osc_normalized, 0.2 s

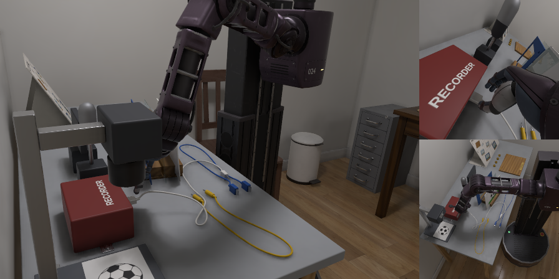R 39 -606 78, -5 -20 -98, -96 28 0, 30, tips 13 18 104, 18 60 105, 4 61 105, -10 61 102, -23 63 92. Base. Camera 634 -969 445, -66 67 -35, 70 72 4

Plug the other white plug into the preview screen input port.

[0.019, 0.019, 0.016, 0.000, 0.006, -0.007, 0.26, -0.003, 0.014, 0.000, -0.001, -0.008, 0.000, 0.000, 0.000, 0.000, 0.000, -0.006, 0.000, 0.000, -0.009, 0.000, 0.000, 0.000, 0.000]
